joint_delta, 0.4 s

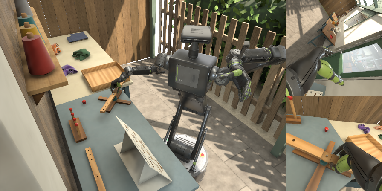R joints -46 20 61 123 34 -65 50, 170 -592 85, 28 5 -96, 27 -96 3, 14, tips 15 30 124, 15 74 125, 6 45 63, -10 43 56, -22 42 51. L joints 5 129 30 117 -112 63 1, 485 333 649, 97 -26 -2, -24 -91 32, 96, tips 15 12 123, 21 -106 124, 4 -106 125, -13 -107 122, -28 -104 102. Torso joints 455. Base. Camera 1276 405 1151, -67 -43 -60, -53 85 -2

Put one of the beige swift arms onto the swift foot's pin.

R505492488490490514496486t505540480i507456480m500500500r500500500l500500500 B500500500
